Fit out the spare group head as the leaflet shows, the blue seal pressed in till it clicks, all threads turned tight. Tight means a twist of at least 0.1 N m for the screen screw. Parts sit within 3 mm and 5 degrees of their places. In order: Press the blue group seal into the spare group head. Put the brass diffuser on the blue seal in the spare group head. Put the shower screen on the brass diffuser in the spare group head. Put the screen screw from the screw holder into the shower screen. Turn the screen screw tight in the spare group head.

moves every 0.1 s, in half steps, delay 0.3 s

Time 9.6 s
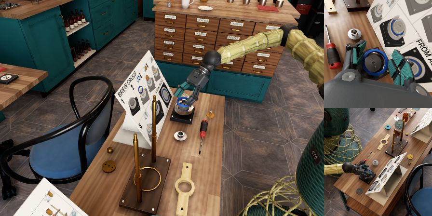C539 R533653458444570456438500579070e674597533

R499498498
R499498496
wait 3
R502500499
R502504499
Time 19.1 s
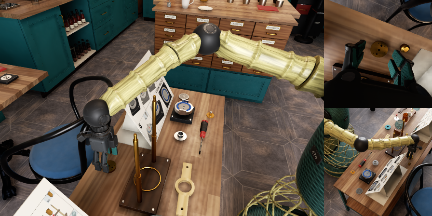C539 R454666378500600500523500597071e545573447

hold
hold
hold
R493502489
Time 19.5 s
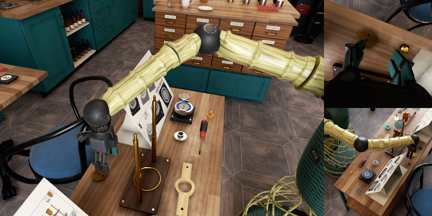C539 R454666378500600500523500597071e545573447

R483506478
R473514462499500498500
R469522457
R473528462
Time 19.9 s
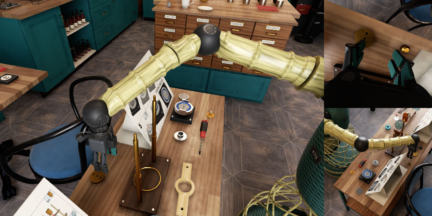C539 R452666376500600500523500597071e545574446

R481532474
R490530486
R496524493
R499514498
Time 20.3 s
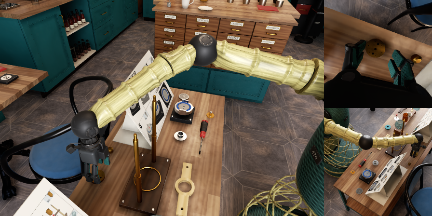C539 R446672368501600500523500597071e541580435

hold
hold
hold
R498498501500500500472
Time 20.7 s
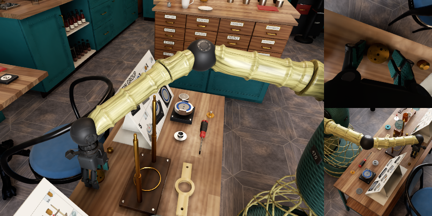C539 R445676367501600500523500597071e539583432

R498496501
hold
hold
hold
hold
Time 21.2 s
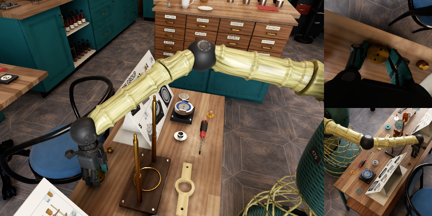C539 R445676367501600500523500597054e539583432

R500482500
R502462499
R509438504501506502500
R521424509501512502500
R534410518500516500500
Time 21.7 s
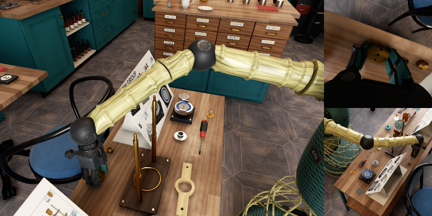C539 R445675367501600500523500597053e540583432

R545406527500520500500
R553410535500522500500
R560416544500524500500
R564424553500526500500
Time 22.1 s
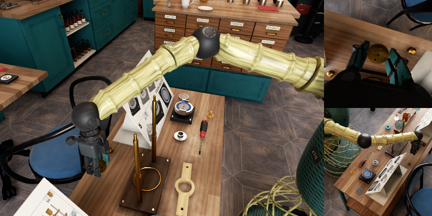C539 R449659369499600500530500595053e543571438

R568432560499526498500
R570444566499528498500
R570454572499530498500
R571464576499532498500
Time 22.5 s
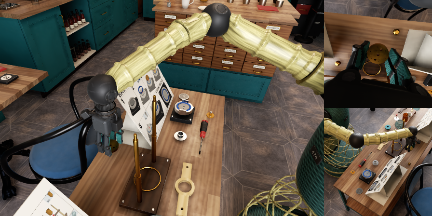C539 R462641378497600501547501588053e553556453

R572474580501532498500
R573486584501534498500
R571494584499534498500
R569504587499534498500e572496574
